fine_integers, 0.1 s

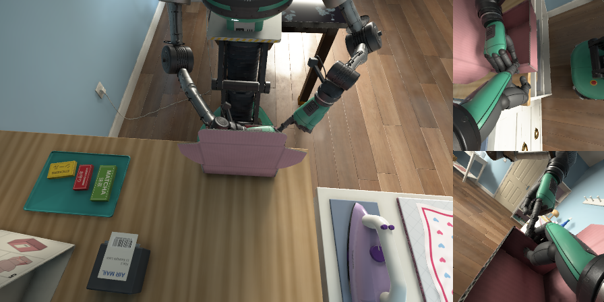R 448 132 851, -6 46 -88, -11 88 47, 6, tips 15 45 121, 21 68 125, 3 64 125, -12 66 121, -27 86 110. L 379 233 887, -18 26 -95, -50 80 32, 0, tips 32 -83 86, 27 -147 92, 5 -40 64, -10 -38 59, -21 -38 54. Base. Camera 861 27 1551, -47 -6 -88, -10 99 -2
44807,13225,85070,1910,-30158,-7497,568,1547,4548,12120,2069,6807,12451,347,6425,12475,-1219,6596,12107,-2691,8560,11019,37876,23337,88731,8321,-28902,-4657,0,3157,-8303,8586,2712,-14699,9221,550,-4020,6367,-979,-3754,5866,-2116,-3796,5414,0,0,0

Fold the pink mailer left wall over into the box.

44916,13127,84700,1847,-30139,-7465,33,1408,5117,11918,2077,6651,12420,438,5045,11850,-1210,6461,12072,-2764,8857,10940,37898,23275,88308,8328,-28729,-5079,0,3166,-8286,8657,2617,-14233,9777,552,-4046,6379,-956,-3715,5895,-2038,-3774,5428,11,-15,-3
